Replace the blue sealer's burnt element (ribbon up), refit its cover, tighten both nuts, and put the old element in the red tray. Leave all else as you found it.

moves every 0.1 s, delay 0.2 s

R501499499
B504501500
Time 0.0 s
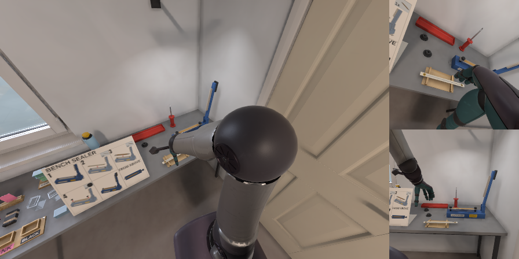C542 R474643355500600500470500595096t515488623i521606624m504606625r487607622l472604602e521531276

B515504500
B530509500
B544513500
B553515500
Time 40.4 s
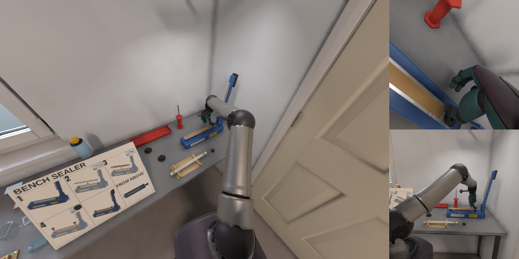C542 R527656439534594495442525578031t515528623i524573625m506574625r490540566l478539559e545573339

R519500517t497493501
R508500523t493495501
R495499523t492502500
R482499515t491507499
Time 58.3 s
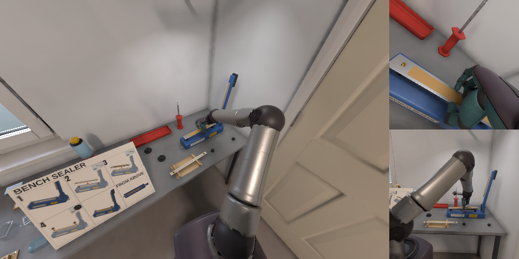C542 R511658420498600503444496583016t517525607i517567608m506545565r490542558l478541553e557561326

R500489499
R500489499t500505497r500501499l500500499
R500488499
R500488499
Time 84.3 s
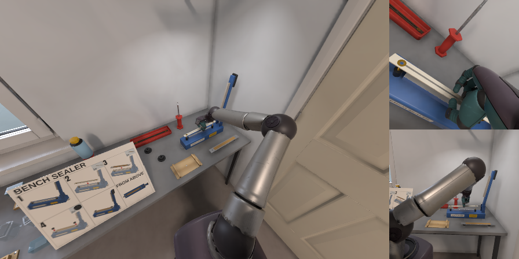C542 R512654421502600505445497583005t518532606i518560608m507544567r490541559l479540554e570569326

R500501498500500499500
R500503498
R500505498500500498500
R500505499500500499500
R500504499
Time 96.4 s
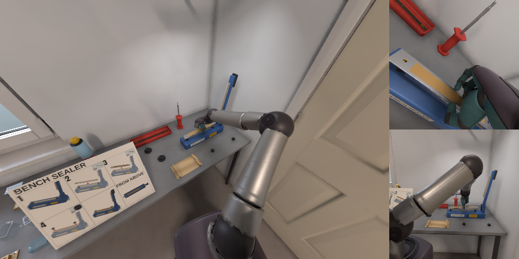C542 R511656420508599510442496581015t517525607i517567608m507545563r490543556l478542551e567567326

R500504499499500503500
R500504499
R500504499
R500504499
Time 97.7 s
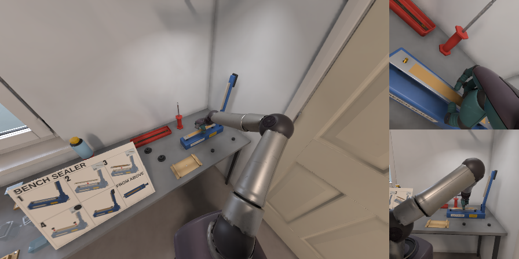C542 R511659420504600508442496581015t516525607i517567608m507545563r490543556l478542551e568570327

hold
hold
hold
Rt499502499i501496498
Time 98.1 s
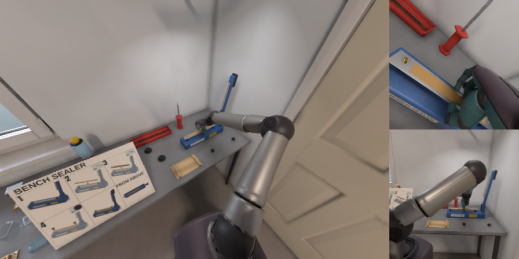C542 R511660420501600507442495581015t516525607i517567608m507545563r490543556l478542551e570572327

Rt499500500i500499500
Rt500498500i500502500
Rt499495501i499505500
Rt499491501i499510499m500499503r500499502l500499501
Rt499494499m500499506r501496503l501498505
Rt500497499m500500507r500499505l500499504
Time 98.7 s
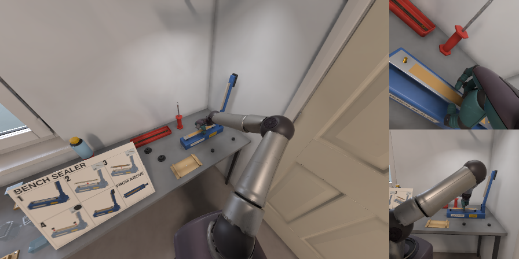C542 R511660420501600507442495581021t516522608i517570608m507545563r490543556l478542551e570572327

Rt501500499i500501500m500500506r500499504l501498504
R500495498m500500505r500501505l501499504
R500486498m500500504l501499504
R500476498r500501503e503493493
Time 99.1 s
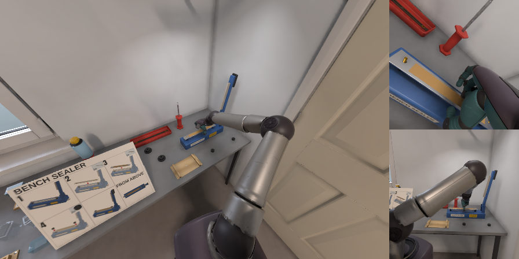C542 R511660420501600507442495581028t516517607i516577608m507544571r490541561l478539556e570572327

R501470496r500500502l500500502e504491490
R503470495
R504474494r500499501
R502482495r500499501
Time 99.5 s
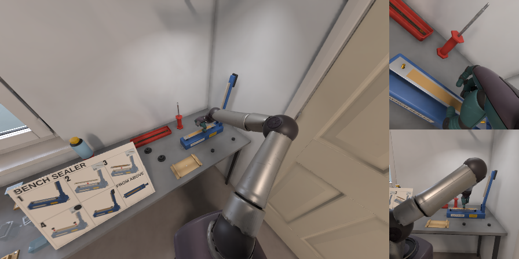C542 R511653420501600507442495581028t516517607i516576608m507544574r490541565l479539559e571570325

R502490497
hold
hold
hold
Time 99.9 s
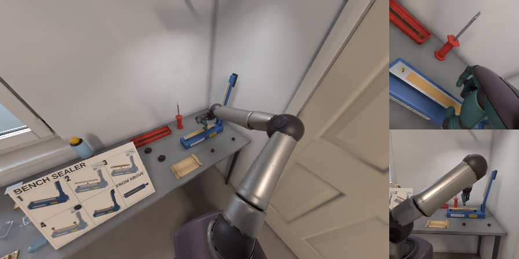C542 R512647419501600507442495581028t516517607i516576608m507544574r490540566l479539560e572567322

Rt500500501i500501502m499500501
Rt501496508i500507510m499501512
Rt503486515i502518516m498512533
Rt500477515i504524513m499541547
Rt500476508i507519506m501555536
Rt498485502i506509501m502544518
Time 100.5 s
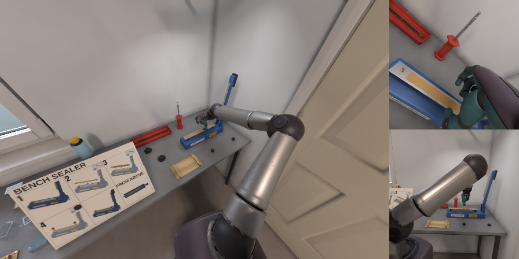C542 R512647419501600507442495581038t518512615i516586619m506545589r490540566l479539560e572567322

Rt498493499i504503500m502527502
hold
hold
R513501499500500499500t499511501i500489501m500489500
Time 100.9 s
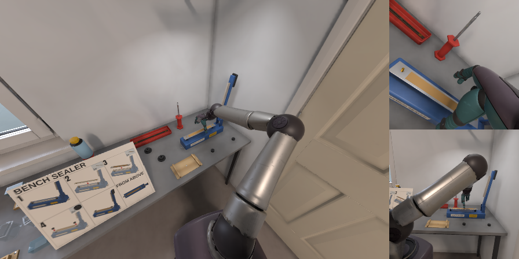C542 R512647419501600507442495581096t516489623i523605624m506601627r490540566l479539560e572567322

R528503498i500486501
R545506497501499497500t500514501i500487500m500488500
R556509496501498497500t500512500i500489500m500489500
R561512496501498496500t500512500i500488500m500488500e534519484
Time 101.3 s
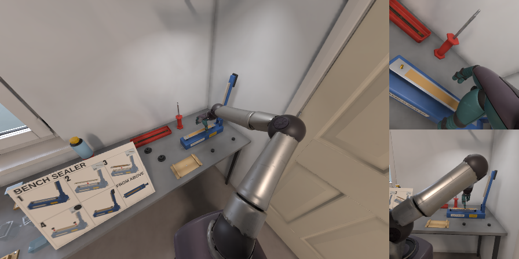C542 R516648418502600507442496581084t515497624i524595626m507597626r490540566l479539560e574567321

R564514496501498497500t500512500i500488500m500488500
R564517496501498496500t500511500i500489500m500488500
R563519495501497496500t500510500i500495500m500493500
R562522495501497496500t500502500i500495500m500494500
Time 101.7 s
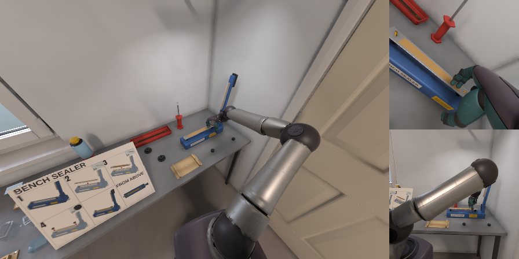C542 R535651418506600508440497580056t515511625i524580626m506583626r490540566l479539560e584573316

R561523496501498496500t500502500m500496500
R557524496501498497500m500498500
R552523496501498497500t501512498i499494499m500494498r500500498l500500498e521529489
R542520496501498497500t500505499i500498499m500497499r500501500l500500499e517525491
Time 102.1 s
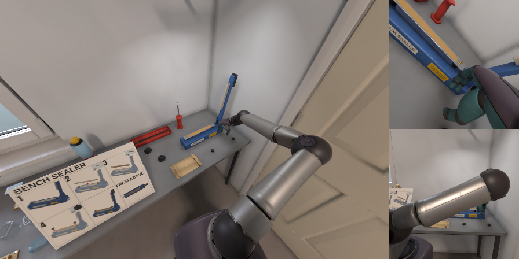C542 R555658417510599510438498578040t515518625i524573626m506573626r490540566l479539560e594581311

R531514497t499500500i500501500m500501500r500500501l501500500
R518508498t499496501m500503501r500500501l500500501
Rl500500501
hold
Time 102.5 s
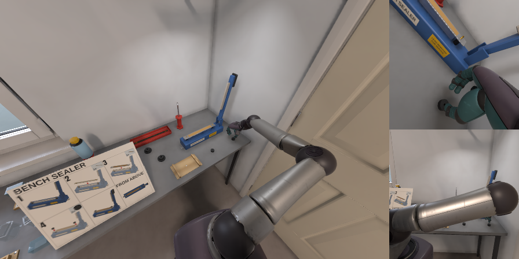C542 R572666416512599511436500577033t515523624i524571625m506571625r490540566l479539559e600590308

hold
hold
R500507499
R500515498
R500519498
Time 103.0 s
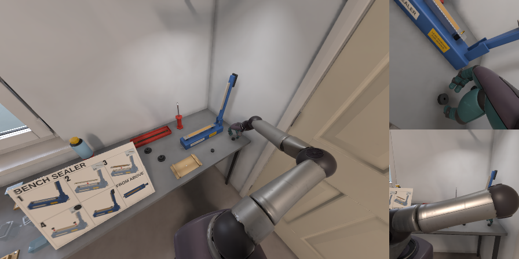C542 R573667416513599511436500577035t515522624i524572625m506572625r490540566l478539560e600590308

R499517498
R499511499
R499505499501500499500
hold
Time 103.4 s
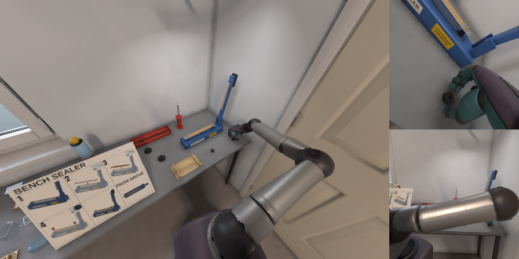C542 R573672416513599511436500577035t515522624i524572625m506572625r490540566l478539560e601593308

hold
R500499499500500500500
hold
hold
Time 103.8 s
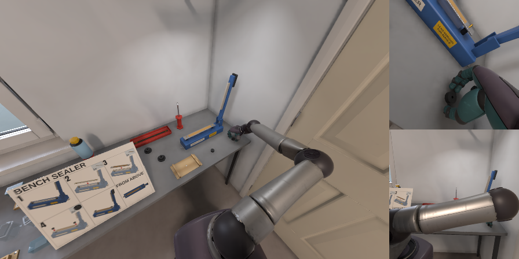C542 R573674416514598511436500577035t515522624i524572625m506572625r490540566l478539560e601593309

R499499499
Rt500506500i500495500m500495500
hold
Rt500506500i500495500m500495500
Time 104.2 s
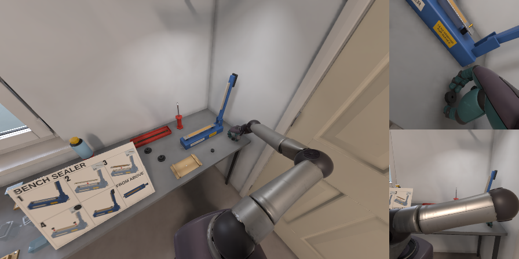C542 R573674416513598511436500577035t515522624i524572625m506572625r490540566l478539560e601593309

Rt500505500i500495500m500495500
Rt500504500i500495500m500495500
Rt500504500i500495500m500495500
Rt500502499i500499499m500499499
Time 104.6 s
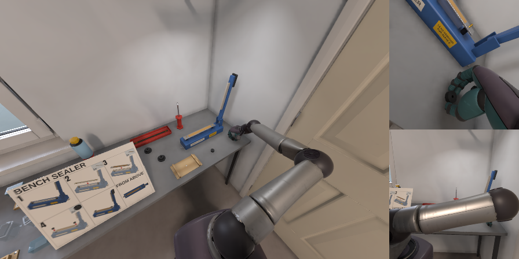C542 R573674416513598511436500577022t515529625i524565625m506565625r490540566l478539560e601593309

Rt501507498i499498499m500498499r500500499l501500499
Rt501511497i499496499m500496498r500500497l501500497
Rt501512497i499494499
R499491499m499494498r500500497l501500497
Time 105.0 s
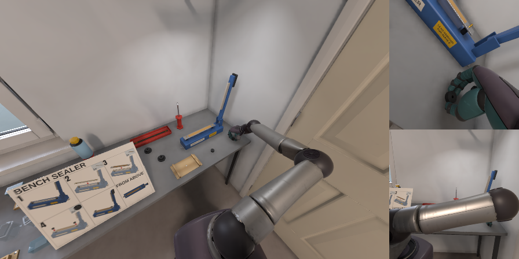C542 R573674416513598511436500577020t515530624i524565625m507564625r490540566l479539559e601593309

R499477499t501511497i499493498r500500497l501500497
R499461497r500500497
R498448492m500495498r500500497l500500498e498475486
R494447481r500500497l500500498
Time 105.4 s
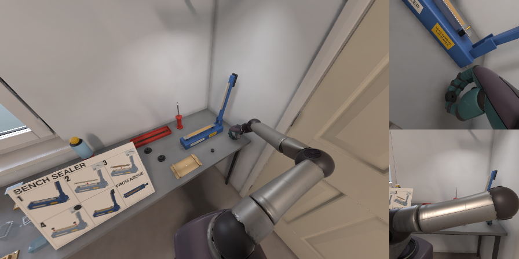C542 R573670416513598511436500577018t515530624i524564626m506563625r490540561l480539555e600592308

R488453468
R476464472
R462476493r499501498l500501499
R452484519
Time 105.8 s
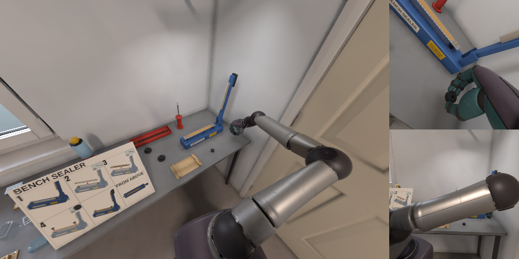C542 R571653409514598512436500577018t515530624i524564625m506563625r491540558l479539553e600582302

R447490537
R448492545r500501499l500501499e469501548
R449492547e467506549
R452492545e466508546
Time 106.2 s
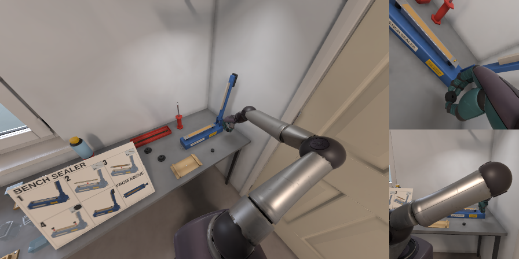C542 R556648415513598511436500577018t515530624i524564625m506563625r490541557l479540552e594575306

R455493541r500502499l500501499e466509542
R463494534
R473496525
R483497515
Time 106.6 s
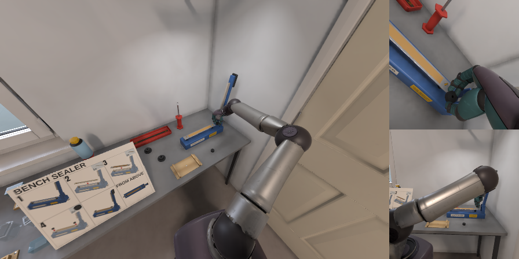C542 R540646430513599511436500577018t515530624i524564625m506563625r490542556l478542551e583577321

R491498507
hold
hold
hold
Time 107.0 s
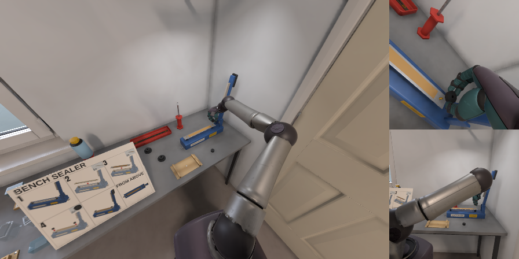C542 R535646435513598511436500577018t515530624i524564625m506563625r490543556l478542550e577579328

R500505499
R500511498
R500514498
R500512498
R500509499
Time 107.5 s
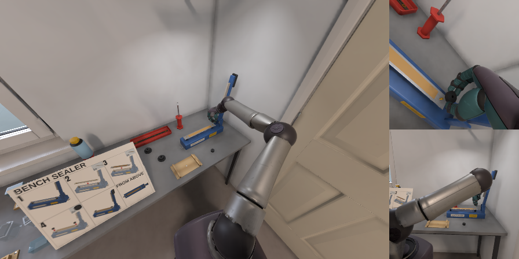C542 R535647435513598511436500577018t515530624i524564625m506563625r490543556l478542550e576580328

R500508499
R500508499
R500507499
R500505499
